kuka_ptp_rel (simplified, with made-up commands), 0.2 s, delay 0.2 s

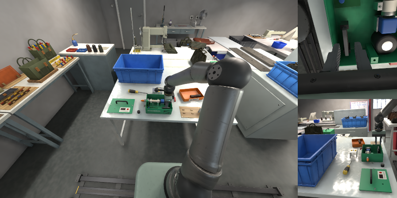R joints 22 33 32 107 -23 47 -67, 536 25 99, 0 0 -100, 100 -3 0, 25. Torso joints 452. Base. Camera 12 152 704, 69 2 -72, 2 -100 0

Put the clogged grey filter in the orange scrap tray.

PTP_REL {A1 -0.44, A2 0.90, A3 -0.59, A4 0.18, A5 -0.67, A6 -1.17, A7 0.53}
GRIP(16.5)
